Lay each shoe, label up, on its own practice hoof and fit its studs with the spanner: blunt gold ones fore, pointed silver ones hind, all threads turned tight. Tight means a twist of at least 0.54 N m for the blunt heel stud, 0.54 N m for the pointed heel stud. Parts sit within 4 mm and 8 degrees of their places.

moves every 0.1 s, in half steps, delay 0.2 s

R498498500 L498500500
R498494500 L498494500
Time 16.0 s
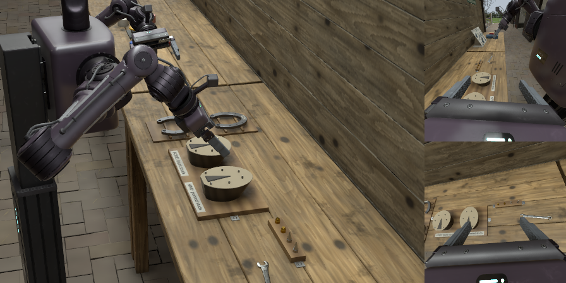C526 R509675608556578529529515405110e414661562 L464668726532533411405511470110e377683800

R498484500e500484500 L498482500e500484500
R498468498e498468500 L498468500e498466498
R496454498e498456500 L496456498e498456500
R496446500e506454498 L496448498e504456504
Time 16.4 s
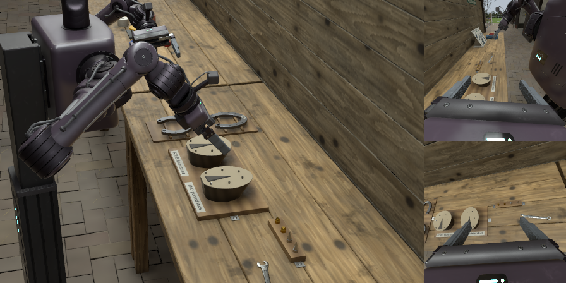C526 R509673608556578529529515405110e414660562 L464666726532533411405511470110e377682801

R498452500e506456498 L498452500e504458504
R500460500e502462500 L498460500e500460500
R498460500e500460500 L498460500e500460498
R496456500e498458500 L498456500e500458500
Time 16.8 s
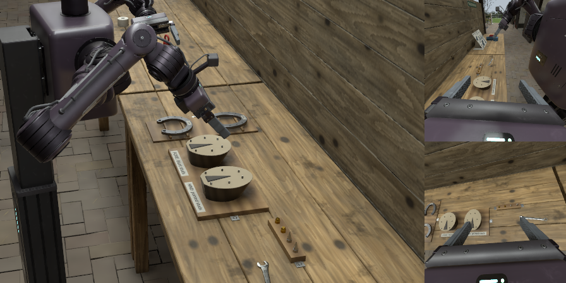C526 R509663608556578529529515405110e415650561 L464656726532534411405511470110e377672801

R496458498e498460500 L496458500e500458500
R498460500e500460500 L496460498e498460500
R498466500e498462500 L498466498e498462498
R498478500e494472502 L498478500e496470496
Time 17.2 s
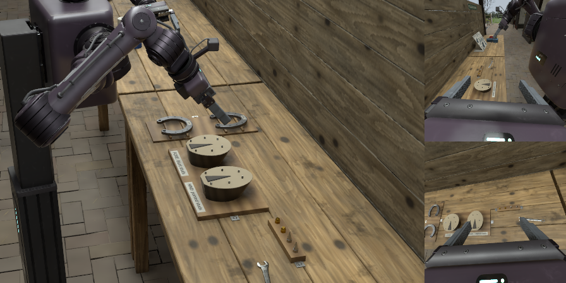C526 R509653608556578529529515405110e415641561 L464646726532533411405511470110e377663801

hold
hold
hold
hold
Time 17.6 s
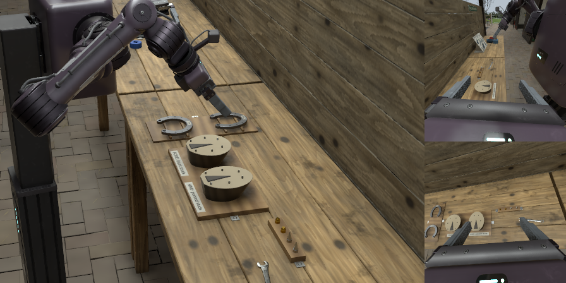C526 R509649608556578529529515405110e414635562 L464642726532533411405511470110e376657800

hold
B500499497
B499497484
B497494466
B495492453
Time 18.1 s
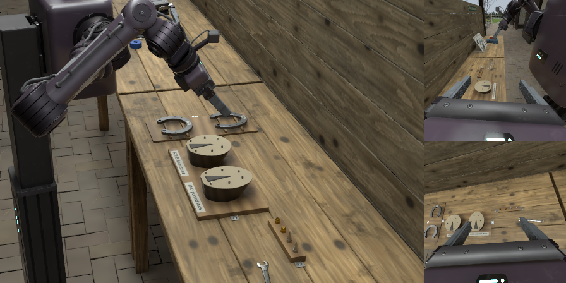C526 R508649608556578529529515405110e414635562 L464642726531533411405511471110e377657800

B495491452
B496493461
B498496478
R498496506
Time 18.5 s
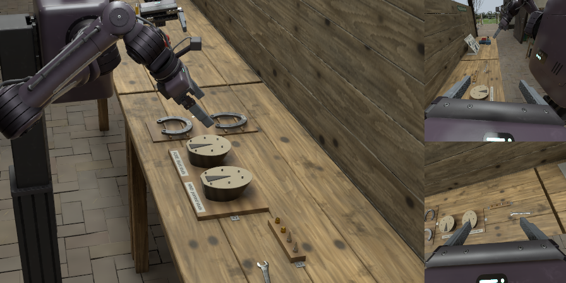C526 R499649591559578522517515403110e399635557 L469642714520533408402511483110e392657799

hold
hold
hold
hold
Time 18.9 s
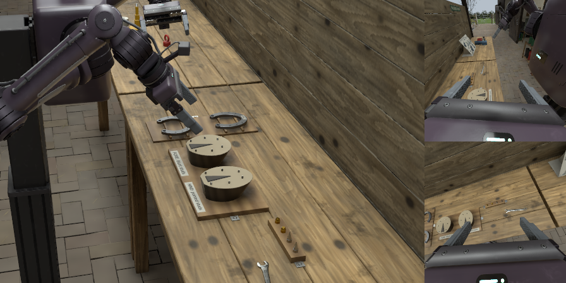C526 R495649586560578520513515402110e394635556 L471642710517533407402511486110e397657798

R498502494500500500460 L496500496502498500460
R506506498498498502460 L499510508504488506460
R518512503496498504460e509470491 L500522524507478512460
R534524505496498504500e511452489 L497540542509474515500
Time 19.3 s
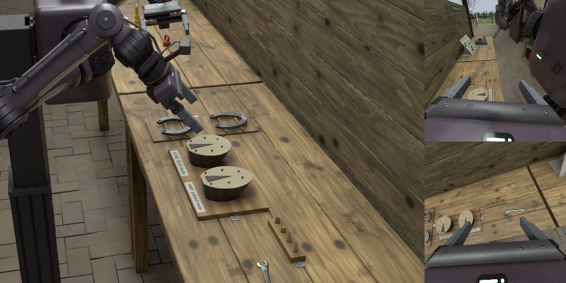C526 R495649586560578520513515402110e394635556 L471642710517534408402511486110e397657798

R549536506496498502500e519444487 L494556559511472515500e446516480
R561546510496496502460e543454481 L493570569511472515460e424500479
R567554513496496502460e566470473 L491576575513474513460e416484482
R566562521496498502460 L492578577513474515472e420480482
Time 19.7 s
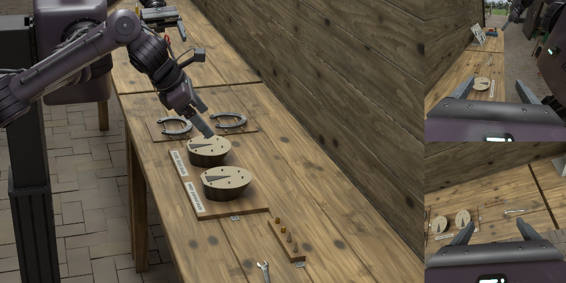C526 R503655587557580519515512402087e398626554 L471651719530542414405502468086e388661794

R560564532496498502473 L492578577511472515500e428470481
R553566542494498502500 L490578579511472515500e438476480
R546566549494498502500 L488578581511474515500e451478482
R536564556496498502500 L490578581511474515500e459478485
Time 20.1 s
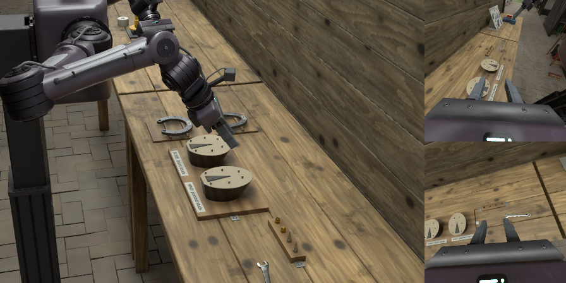C526 R516667590554582518516511402037e414621548 L470666734541551424413497451043e370657790

R528564560496498504500 L490578579513472515500e467486484
R525566562496496504500 L488578579513472513500
R525566564496496502500 L488578579511472513500e487510483
R523566565496498502500 L488578579511472515500e491510487
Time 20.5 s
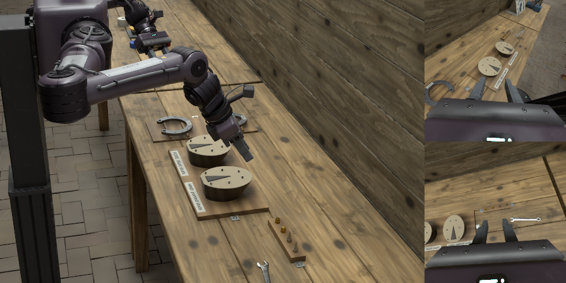C526 R526682601551584516518508402032e433621546 L468683751548562438425492434043e361653786

R523564563496498504500 L488576579511472515500
R523566563496496504500 L488576581511472515500
R522568561496496502500 L488578579511472515500
R522568553494498502500 L491580573511472515500
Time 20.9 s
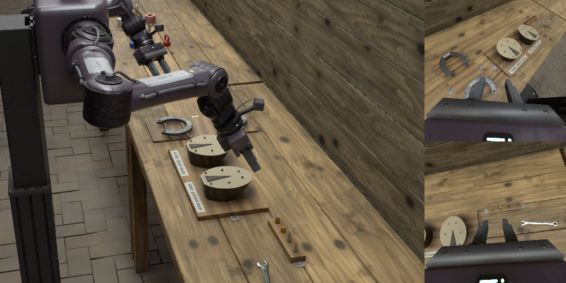C526 R533699617547587514520505402032e454625550 L466703771553573457445491417043e358655783

R523568544496498504500 L495580565513472513500
R522566530496498504500 L504580548513474513500
R519560517496496502500 L510574531511474513500
R515548507496496502500 L511560517511472513500
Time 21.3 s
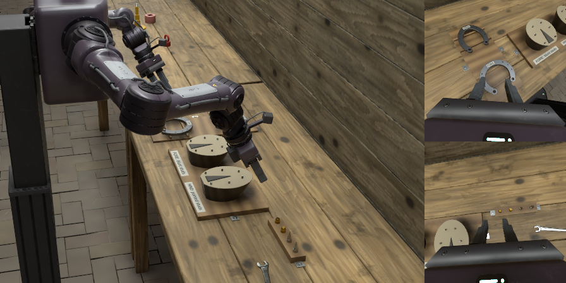C526 R538715630544589512522503403032e470633558 L465721788551582475464493407043e359655783

R510532503498498504500 L510542505511474513500
R504518500 L506524500509482509500
R502510500498500500500 L504512500504490504500
hold
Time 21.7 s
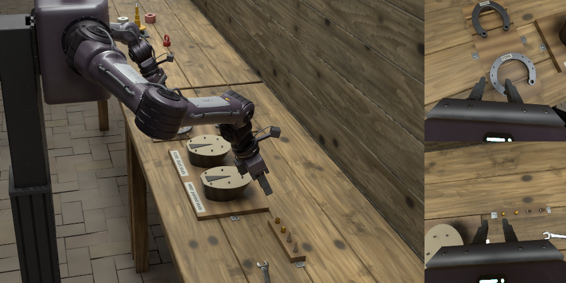C526 R542726632541590511524500403032e476638563 L468735793545589491484498401043e364657786

R498500498500500500500
L498498498500500500500
hold
R500498498
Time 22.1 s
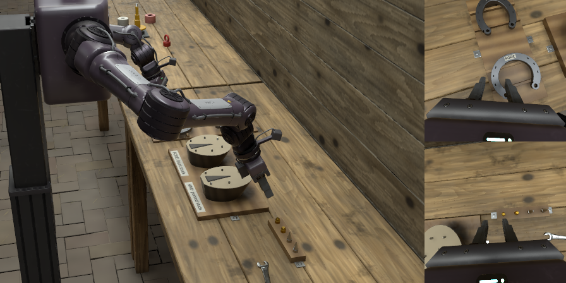C526 R542727632541591510524500403032e477638564 L468737793544590495488500401043e365657787

hold
hold
hold
hold
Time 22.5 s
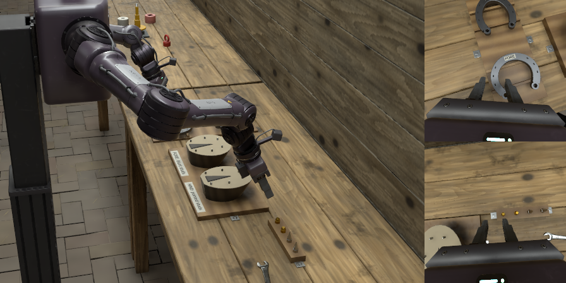C526 R543727632541591510524500403032e477638564 L468737793544590495488500401043e365657787

hold
R496498500 L496498498
hold
R498498498
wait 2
L504506498500500504500
L508516499501500508500
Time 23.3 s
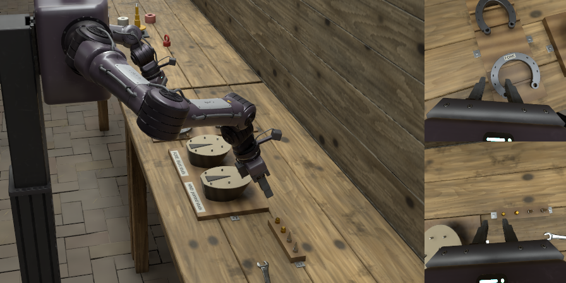C526 R542727632541591510524500403032e477638564 L468737793544590495488500401043e365657787

L514528501503498508500
L518534501503498508500
L514530499500500506500
L508524497
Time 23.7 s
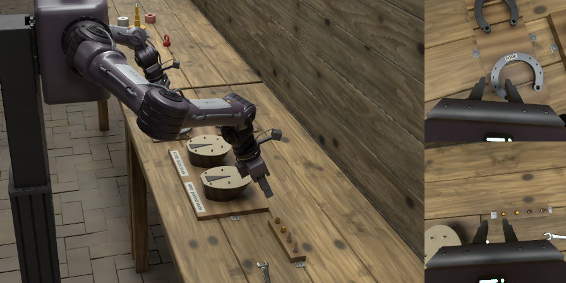C526 R542727632541591510524500403032e477638564 L470741793540592496489500401043e370658789

L504516496
L502508498
L500502498
hold
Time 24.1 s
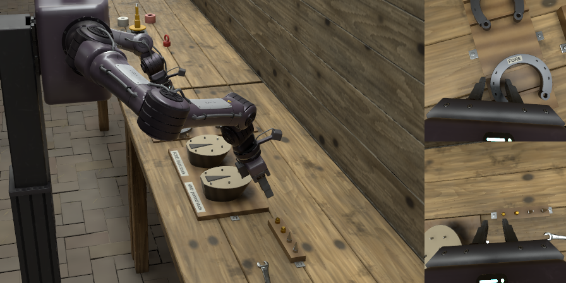C526 R543727632541591510524500403032e477638564 L473747793537593496489500401043e375660790

hold
L498498498500500500460
L498498498500500500460
L498498500500500500460
L498498500500500500463
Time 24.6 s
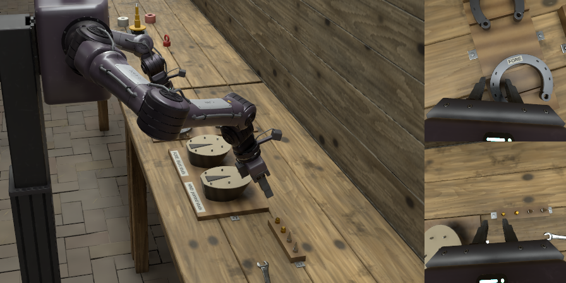C526 R542727632541591510524500403032e477638564 L473747792537593496489500401043e375661790

hold
hold
L498490498
L498478498
L505456488
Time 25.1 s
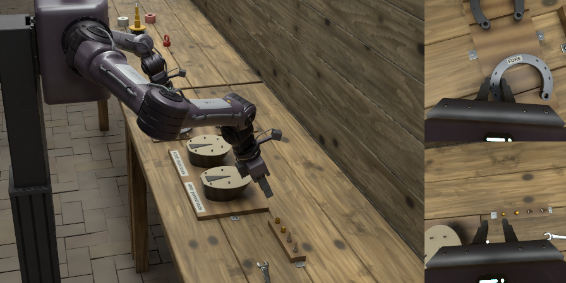C526 R542727632541591510524500403032e477638564 L473747793537593496489500401023e375661790

L512438473
L523428454
L533428433
L540438419e549522506
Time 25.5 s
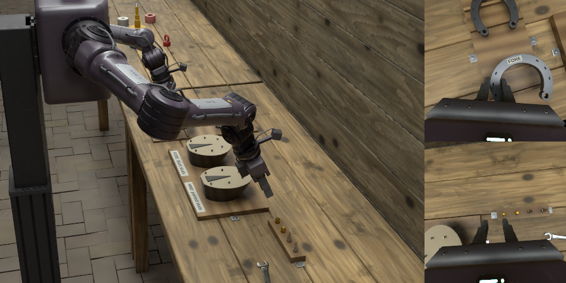C526 R542727633541591510524500403032e477638564 L474739790537593496489501401023e375658792

L546450412
L549462408e576538498
L551474404e586530500
L551484404496500498500e594524495
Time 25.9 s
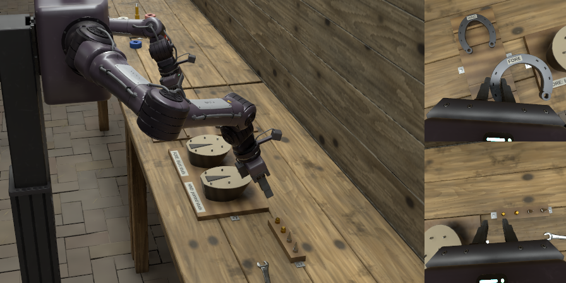C526 R542727632541591510524500403032e477638564 L483727774537593497489501401023e385661794

L551488402e598520491
L549492406e597514487
L544502415e589506485
L533510431e569504483
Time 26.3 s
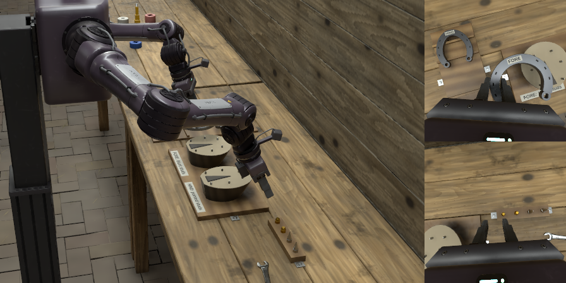C526 R543727632541591510524500403032e477638564 L493724756536593497489501401023e405667792

L522514450e543512479
L514514469e521514482
L507508483
L502502494
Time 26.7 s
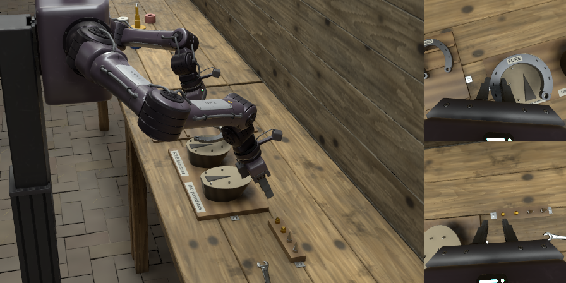C526 R543727632541591510524500403032e477638564 L503726737536593497489501401023e421669788

L498498498
hold
hold
hold
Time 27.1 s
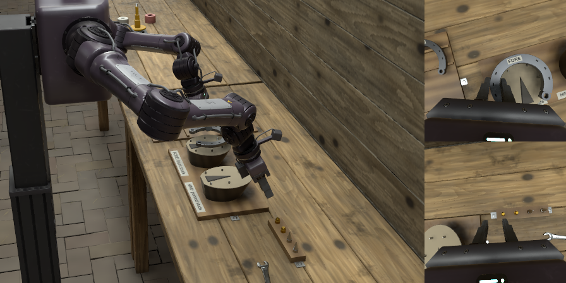C526 R542727632541591510524500403032e477638564 L504728735537593496489500401023e422671787

hold
L498496500498500498500
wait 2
L499500492
L503506486498502500500
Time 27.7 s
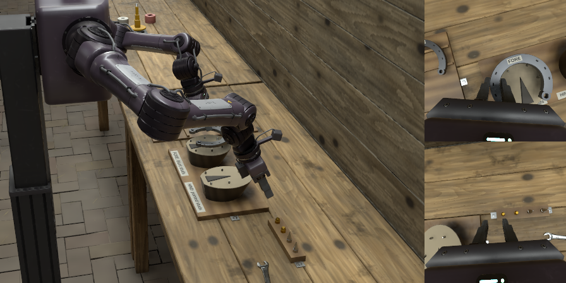C526 R543727632541591510524500403032e477638564 L504728735537593496489500401023e421671787

L503510488
L501512492498502498500
L498512494
L496510498
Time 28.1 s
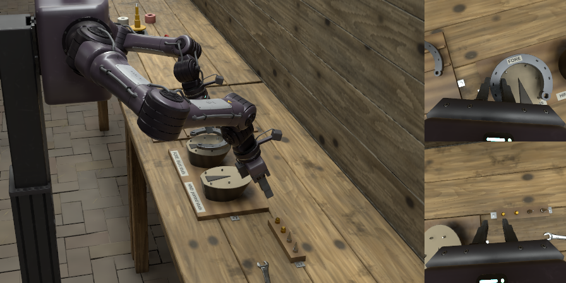C526 R543727632541591510524500403032e477638564 L505730733537593496488500401023e423672786

L496508500
L496506500
hold
L498500500
